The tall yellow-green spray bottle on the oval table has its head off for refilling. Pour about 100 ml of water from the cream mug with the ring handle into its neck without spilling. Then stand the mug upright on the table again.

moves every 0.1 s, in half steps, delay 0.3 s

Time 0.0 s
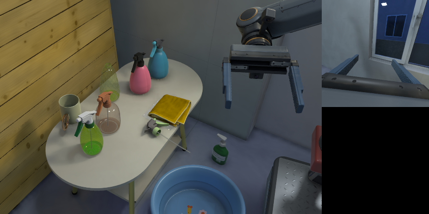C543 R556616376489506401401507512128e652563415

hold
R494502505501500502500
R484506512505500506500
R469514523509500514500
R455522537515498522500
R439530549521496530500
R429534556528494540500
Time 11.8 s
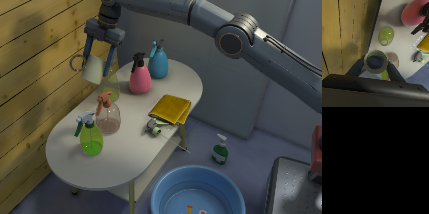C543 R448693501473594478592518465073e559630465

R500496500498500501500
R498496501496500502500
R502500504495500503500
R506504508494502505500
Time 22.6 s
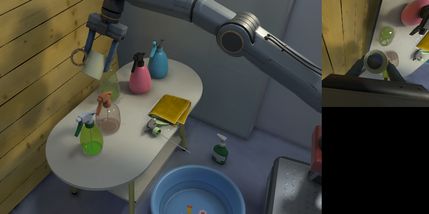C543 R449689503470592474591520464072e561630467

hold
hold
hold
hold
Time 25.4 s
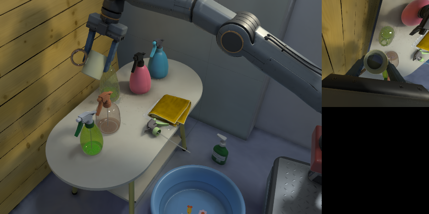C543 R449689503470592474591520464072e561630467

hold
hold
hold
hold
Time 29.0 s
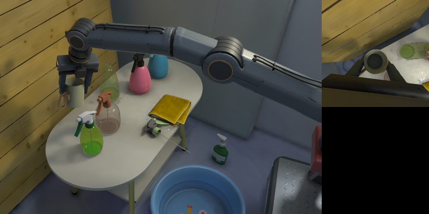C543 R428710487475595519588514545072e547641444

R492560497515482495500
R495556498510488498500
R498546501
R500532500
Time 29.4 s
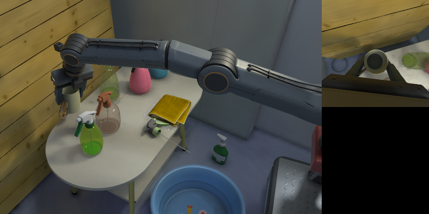C543 R425718486475592529579502561072e545645441

R500516500
R500512500
hold
hold
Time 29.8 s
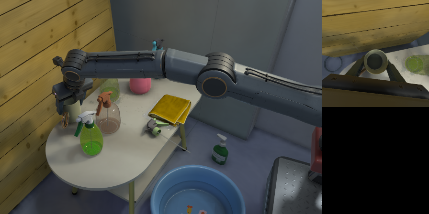C543 R424726486475592531577500564072e544648440

hold
hold
hold
hold
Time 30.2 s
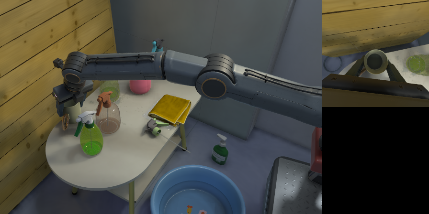C543 R424728486475592530577500564072e544648440

hold
R500498500500500500540
R500500500500500500540
R500500500500500500540
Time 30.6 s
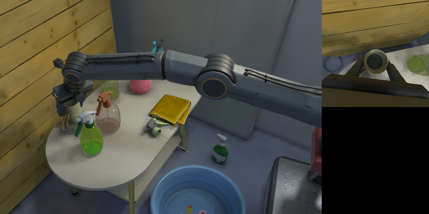C543 R424728486475592530577500564072e544648440

R500500500500500500540
R500500500500500500528
hold
hold
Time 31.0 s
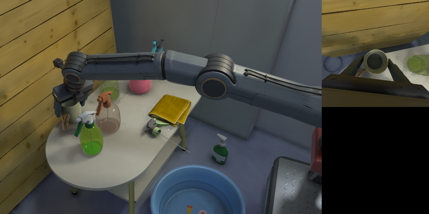C543 R424728486475592530577500564110e544649440

hold
hold
hold
hold
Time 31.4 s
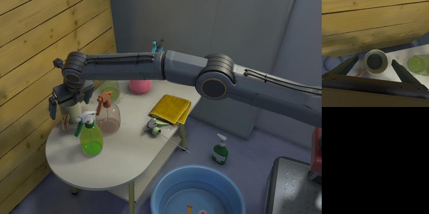C543 R424728486475592530577500564128e544649440

hold
R500492500
R500482500
R502458499
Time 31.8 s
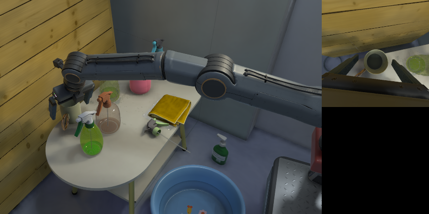C543 R424728486475592530577500564128e544649440

R502434499
R505410497
R512404497
R519400493
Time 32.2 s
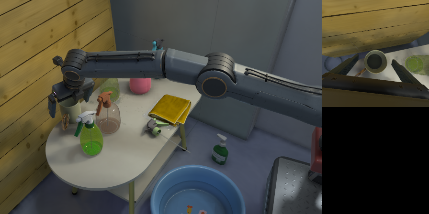C543 R425722486475592530577500564128e545645440

R525408493
R523426492
R517450494
R509476496
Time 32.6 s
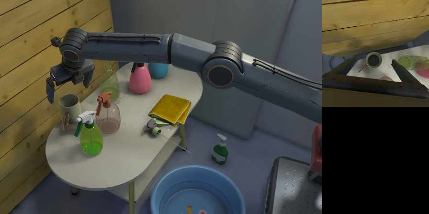C543 R427702485475592530577500564128e549631439

R504488500
hold
hold
hold
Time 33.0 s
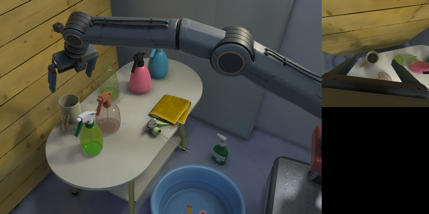C543 R430693484475592530577500564128e551625438

hold
hold
hold
hold
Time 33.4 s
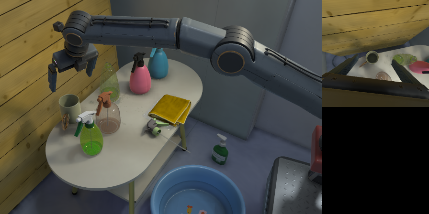C543 R430693484475592530577500564128e551626439

hold
hold
hold
hold
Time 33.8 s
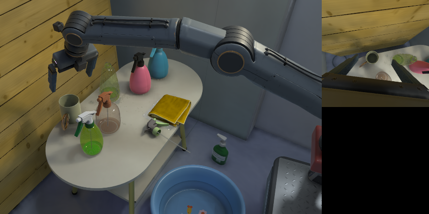C543 R430693484475592530577500564128e551626439

hold
hold
hold
hold
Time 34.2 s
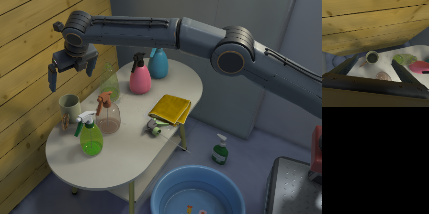C543 R430693484475592530577500564128e551626439

hold
hold
hold
hold
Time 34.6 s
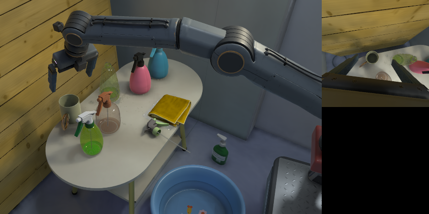C543 R430693484475592530577500564128e551626439

done
